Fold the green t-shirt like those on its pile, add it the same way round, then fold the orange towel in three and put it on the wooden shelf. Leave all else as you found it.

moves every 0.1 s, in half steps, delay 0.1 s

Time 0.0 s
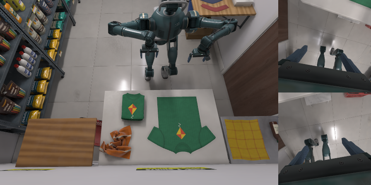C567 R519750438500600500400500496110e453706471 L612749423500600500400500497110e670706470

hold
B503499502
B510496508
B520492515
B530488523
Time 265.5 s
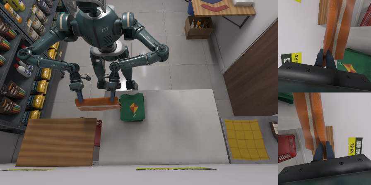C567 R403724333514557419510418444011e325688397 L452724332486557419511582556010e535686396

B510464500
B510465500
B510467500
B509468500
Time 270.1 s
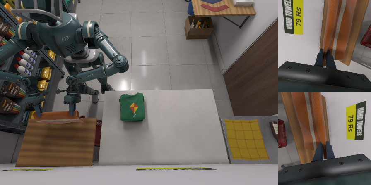C567 R343724311514557419510418444011e265688379 L392724310486558419511582557010e472686378

R497500454 L497502454
R497500454 L497502454
R497500454 L498500455
R497500454 L498500455
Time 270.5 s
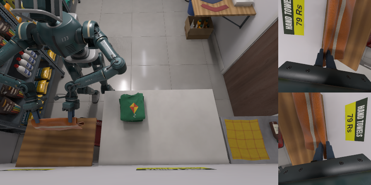C567 R343724301514557419510418444011e268689377 L392724300486558420511582557010e468687375

R494500453 L498502453e480494489
R495502455e516496488 L497502454
R497502454e521494488 L497500454e488490495
R497502454 L498504455e481510490
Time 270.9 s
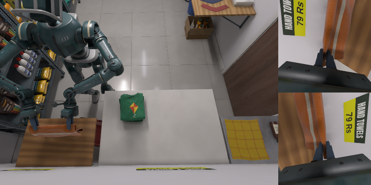C567 R342725290514557419510418444011e271689374 L391724290486557419511582556010e464686372

R496502452 L497502451e474514487
R495500447500500500500 L497500446e469502486
R494506446 L495504443
R496504440 L496504440
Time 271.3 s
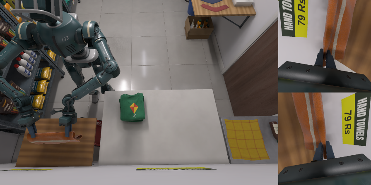C567 R341725279514557419510418443011e277688371 L391725279486558419511582557010e458687369

R494506441 L495506443
R495506447 L495506447
R497506458 L496506456
R497510470 L498508469
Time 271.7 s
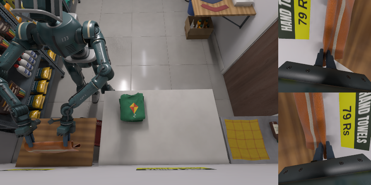C567 R341726266514557419510418443011e285690368 L390726266486558419511582557010e448689366

R498518485 L499518487498500501500
R499526498497500499500 L500528500
R500534512496500500500 L501536511498500501500
R498540522496500500500 L500540521496500500500
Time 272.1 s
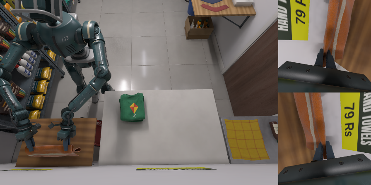C567 R341730262514557419509418444011e288692367 L390730262485557419510582556010e445692365

R500538528495500499500 L501538530494500501500
R501534534495500499500 L501532534494500501500e528514509
R501530538495500499500 L501530538494500501500
R500528541496500500500 L502528540496500500500
